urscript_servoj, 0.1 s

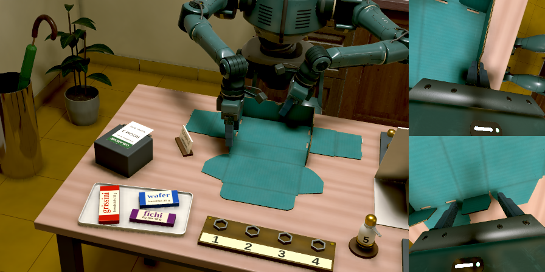R joints 95 11 -102 49 -79 80 -51, 624 -96 47, 8 6 -100, 100 -5 7, 90. L joints 88 33 -89 98 -80 71 -30, 457 41 45, -4 -37 -93, -100 5 3, 3. Torso joints 276. Base. Camera 2009 37 977, -82 -13 -56, -18 98 4
servoj([1.6580, 0.1993, -1.7741, 0.8526, -1.3771, 1.3893, -0.8854]) # right
rq_move(46) # right
servoj([1.5274, 0.5751, -1.5559, 1.7063, -1.3985, 1.2432, -0.5191]) # left
rq_move(249) # left
set_torso([0.276])
set_base([0.000, 0.000, 0.0000])

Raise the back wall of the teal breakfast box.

servoj([1.6343, 0.1986, -1.7801, 0.8515, -1.3862, 1.3656, -0.8819]) # right
servoj([1.5161, 0.5700, -1.5619, 1.6978, -1.4007, 1.2360, -0.5228]) # left
rq_move(255) # left
set_base([0.000, 0.000, -0.0001])
